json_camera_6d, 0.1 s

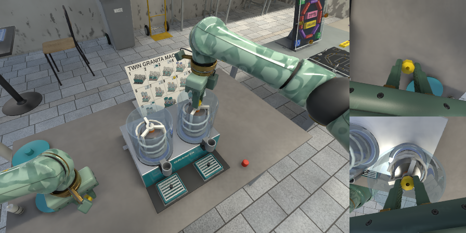R 76 -50 545, 0 65 76, 50 -65 57, 23. L -273 254 510, 0 66 75, -78 47 -42, 23. Base. Head 0 49. Camera 657, 0 -66 -75
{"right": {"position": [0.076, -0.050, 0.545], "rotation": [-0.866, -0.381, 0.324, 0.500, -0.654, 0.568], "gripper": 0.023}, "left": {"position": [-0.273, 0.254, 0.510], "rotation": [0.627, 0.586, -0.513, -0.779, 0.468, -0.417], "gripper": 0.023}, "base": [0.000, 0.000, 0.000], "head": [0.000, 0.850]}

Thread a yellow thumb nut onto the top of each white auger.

{"right": {"position": [0.076, -0.048, 0.546], "rotation": [-0.866, -0.382, 0.322, 0.500, -0.657, 0.564], "gripper": 0.000}, "left": {"position": [-0.267, 0.204, 0.498], "rotation": [0.600, 0.601, -0.528, -0.800, 0.447, -0.399], "gripper": 0.000}, "base": [0.000, 0.000, 0.000], "head": [-0.001, 0.850]}
